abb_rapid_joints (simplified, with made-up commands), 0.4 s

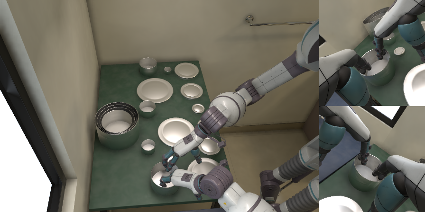R joints 39 20 -49 119 12 -83 39, 561 73 71, 1 7 -100, 94 33 3, 119, tips 21 -14 152, 30 130 154, 6 130 154. L joints 23 44 -23 125 35 -69 22, 561 194 74, 0 -8 -100, -94 35 -3, 119, tips 21 14 152, 30 -130 154, 6 -131 154. Torso joints 525. Base. Camera 607 755 1141, 6 -69 -72, -100 -9 0
T_ROB_R: MoveAbsJ [39.1,19.9,-48.9,118.7,11.7,-83.3,38.6], v10, fine, tool0;
T_ROB_R: g_MoveTo 119.0;
T_ROB_R: Set_thumb [21.3,-13.9,151.8];
T_ROB_R: Set_index [29.9,129.6,153.6];
T_ROB_R: Set_middle [6.1,130.3,154.5];
T_ROB_L: MoveAbsJ [23.5,43.9,-23.0,124.7,35.2,-68.7,22.0], v10, fine, tool0;
T_ROB_L: g_MoveTo 119.0;
T_ROB_L: Set_thumb [21.3,13.8,151.8];
T_ROB_L: Set_index [29.9,-129.6,153.6];
T_ROB_L: Set_middle [5.8,-130.6,154.3];
Set_torso [525.4];
Set_base [0.0,0.0,0.0];

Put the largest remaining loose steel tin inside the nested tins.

T_ROB_R: MoveAbsJ [38.8,20.8,-48.4,119.3,12.2,-83.1,38.3], v20, fine, tool0;
T_ROB_R: Set_thumb [21.2,-13.5,151.9];
T_ROB_R: Set_index [30.0,129.5,153.6];
T_ROB_R: Set_middle [5.5,129.7,154.3];
T_ROB_L: MoveAbsJ [23.0,44.8,-22.2,124.5,36.1,-68.0,21.5], v20, fine, tool0;
T_ROB_L: Set_thumb [21.3,13.5,151.9];
T_ROB_L: Set_index [30.0,-129.6,153.6];
T_ROB_L: Set_middle [5.2,-129.6,154.9];
